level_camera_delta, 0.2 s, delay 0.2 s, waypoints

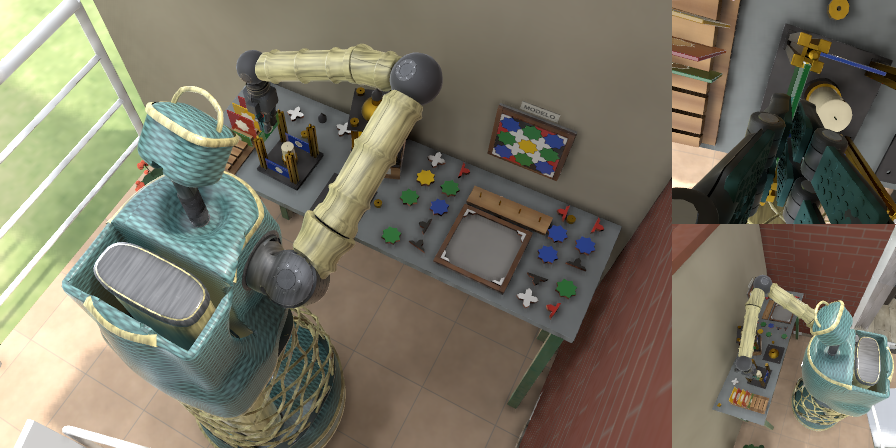R -294 1511 1208, 2 100 -1, 85 -2 -52, 3. Base. Camera 1678, -5 87 49, 100 6 0

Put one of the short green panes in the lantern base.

R500577500500500500497
